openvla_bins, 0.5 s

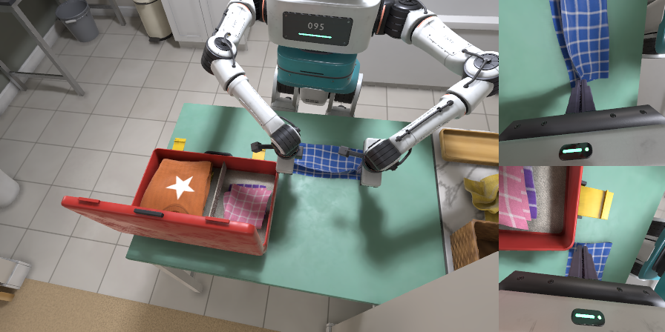R 131 -14 1042, 15 21 97, 15 -97 18, 2. L 359 14 1001, 15 16 98, 14 -98 14, 2. Base. Camera 932, -9 -50 -86

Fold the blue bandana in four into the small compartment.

128 130 130 129 128 127 0 129 130 130 129 129 128 1 128 128 128
